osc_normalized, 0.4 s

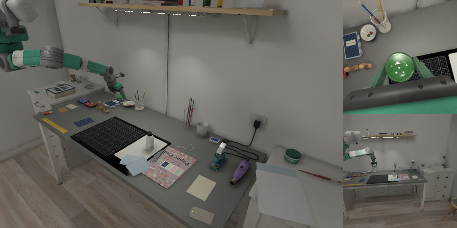R 314 492 220, -1 43 -90, 100 3 0, 69. Base. Camera 1459 -377 811, -55 70 -46, 78 63 3

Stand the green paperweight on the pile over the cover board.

[0.369, -0.154, 0.071, 0.000, 0.000, 0.000, -0.08, 0.000, 0.000, 0.000]
